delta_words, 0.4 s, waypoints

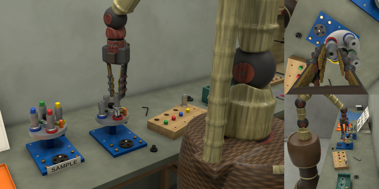R -92 404 1027, 0 100 0, -93 0 36, 26. Base. Camera 618, 0 37 93, 100 -1 0

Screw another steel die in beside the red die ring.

R down 5 away 1 close 26 B500500500
